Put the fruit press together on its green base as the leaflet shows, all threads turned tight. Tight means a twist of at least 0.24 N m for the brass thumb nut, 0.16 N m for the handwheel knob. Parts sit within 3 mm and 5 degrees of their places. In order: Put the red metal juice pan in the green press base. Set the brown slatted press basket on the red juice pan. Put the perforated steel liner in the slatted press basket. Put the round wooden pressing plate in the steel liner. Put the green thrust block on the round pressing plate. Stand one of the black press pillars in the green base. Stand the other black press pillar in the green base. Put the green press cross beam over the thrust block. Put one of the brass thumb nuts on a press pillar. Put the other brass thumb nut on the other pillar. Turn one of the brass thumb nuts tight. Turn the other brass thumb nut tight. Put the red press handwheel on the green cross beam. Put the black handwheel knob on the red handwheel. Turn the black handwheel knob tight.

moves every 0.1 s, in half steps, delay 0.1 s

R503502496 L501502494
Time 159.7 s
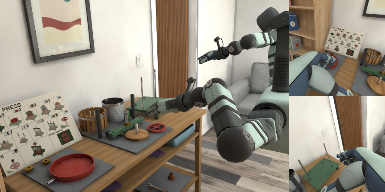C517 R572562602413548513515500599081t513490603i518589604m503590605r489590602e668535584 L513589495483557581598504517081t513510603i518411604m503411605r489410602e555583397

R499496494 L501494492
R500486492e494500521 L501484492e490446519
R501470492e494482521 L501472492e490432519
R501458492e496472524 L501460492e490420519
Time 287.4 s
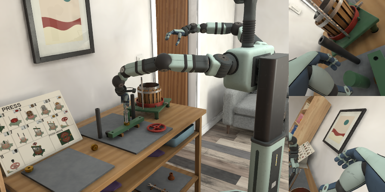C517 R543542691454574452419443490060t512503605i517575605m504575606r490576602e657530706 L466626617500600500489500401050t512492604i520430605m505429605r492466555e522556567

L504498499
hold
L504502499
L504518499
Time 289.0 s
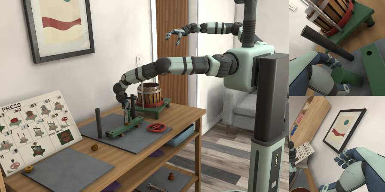C517 R543542691454574452419443490060t512503605i517575605m504575606r490576602e657530706 L466636617500600500489500401039t512486604i520435605m505434605r492466555e521561568

Lt500501500i500505500m500505500
Li500505500m500505500
Li500505500m500502500
L504498499t501496500i500502500
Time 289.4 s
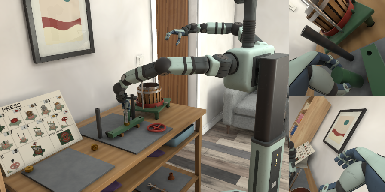C517 R543542691454574452419443489060t512503605i517575605m504575606r490576602e657530706 L466636617500600500488500401033t512486604i520440605m505440605r492466555e521561568

Lt501485498i499506499m500506498r500500498
Lt502480496i499508498m500508497
Lt501482496i499508497m500508497r500500497
Lt501482496i499511497m500511497
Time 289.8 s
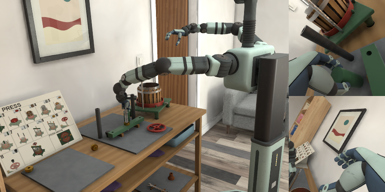C517 R543542691454574452419443490060t512503605i517575605m504575606r490576602e657530706 L466637617500600500488500401029t513483604i520442605m505441605r492466553e521561568

Lr500500498
Lm500510497r500500498
Lr500500498
L504492499
L502462498500496500500r500500498
L502426500502492500500t501480495m500510496
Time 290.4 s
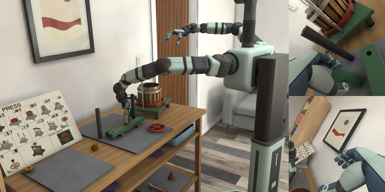C517 R543542691454574452419443490060t512503605i517575605m504575606r490576602e657530706 L466636617500600499489499401029t512484605i521443605m505441605r492466550e521561568

L507398503502492502500t502477494i498511497m500511496r500499498e507462483
L516388503500492502500t502475492i498513496m499513495
L526386505500490500500t503474492
L534394504500490500500r500499499
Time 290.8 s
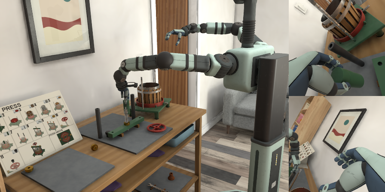C517 R543542691454574452419443489060t512503605i517575605m504575606r490576602e657530706 L468616617500600500495500400029t512483604i520443605m505441605r492466548e523553563

L544404504500492500500
L552410506500492500500
L559418511500492500500
L565424521500490500500
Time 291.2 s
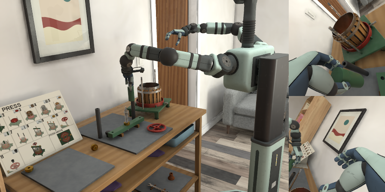C517 R543542691454574452419443489060t512503605i517575605m504575606r490576602e657530706 L477597618500600500502500400028t513483604i521443605m504441605r492465547e527547555

L569436535500484500500
L572444552502478500500
L569460566502472500500
L563474575502470500500
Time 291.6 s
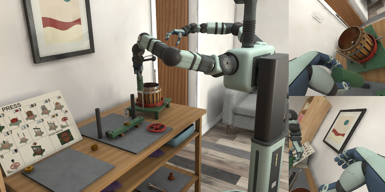C517 R543542691454574452419443489060t512503605i517575605m504575606r490576602e657530706 L491585627499600500516500401028t513483604i521443605m504441605r492465547e529546550

L556486580502470498500e493472535
L551494583502470498500
L545500586502472500500
L537504593502472500500
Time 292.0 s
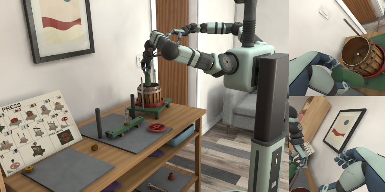C517 R543542691454575452419443490060t512503605i517575605m504575606r490576602e657530706 L502584644500600500537500407028t513483604i521443605m504441605r492465547e529540556

L521510594500476500500
L505514591500482500500
L492522584502486500500t501475492m501513495r500499500
L484532574502488500500
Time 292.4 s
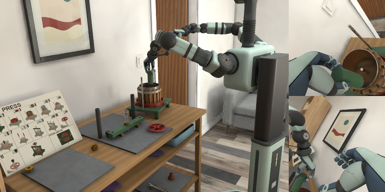C517 R544542692454574452419443490060t512503605i517575605m504575606r490576602e657530706 L505586662500600499551499414028t513483604i521443605m504441605r492465547e529531575

L484542550502484500500
L490544529502482502500
L498528510502488502500
hold
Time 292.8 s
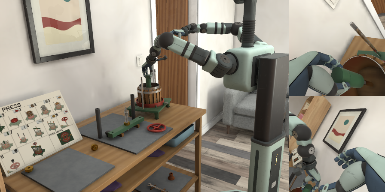C517 R543542692454574452419443490060t512503605i517575605m504575606r490576602e657529706 L501597675500600500561500421029t512483604i521443605m506441605r492464547e528532589

L505494497500498500500
hold
hold
L506508499498500502500
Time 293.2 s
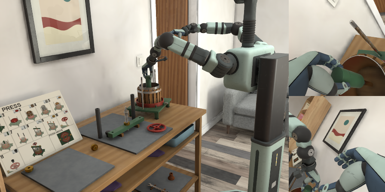C517 R544542691454574452419443490060t512503605i517575605m504575606r490576602e657529706 L501597674500600500562500422029t512483604i521443605m506441605r492464547e528532590

L511520498
L509514498498500502500
hold
L504494499t503474492
